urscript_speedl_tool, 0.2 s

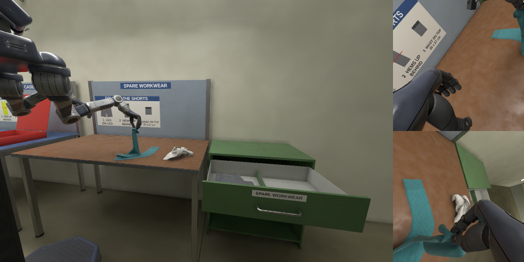R -458 186 1100, 15 94 -29, 90 0 44, 0, tips 13 37 125, 21 50 126, 7 52 127, -12 47 122, -27 49 109. L -856 107 1111, 0 100 0, -60 0 -80, 58, tips 15 -10 124, 21 -83 125, 4 -83 125, -13 -83 122, -28 -86 110. Base. Camera 1199, 0 18 98, 100 -1 0

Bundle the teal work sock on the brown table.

speedl(in_tool([0.031, 0.029, 0.024, -0.04, 0.06, -0.14]), a=5) # right
rq_move(255) # right
set_thumb([0.000, 0.000, 0.000]) # right
set_index([0.000, 0.000, 0.000]) # right
set_middle([0.000, 0.000, 0.000]) # right
set_ring([0.000, 0.000, 0.000]) # right
set_little([0.000, 0.000, 0.000]) # right
speedl(in_tool([0.000, 0.000, 0.000, 0.00, 0.00, 0.00]), a=5) # left
rq_move(101) # left
set_thumb([0.000, 0.000, 0.000]) # left
set_index([0.000, 0.000, 0.000]) # left
set_middle([0.000, 0.000, 0.000]) # left
set_ring([0.000, 0.000, 0.000]) # left
set_little([0.000, 0.000, 0.000]) # left
set_base([0.000, 0.000, 0.00])
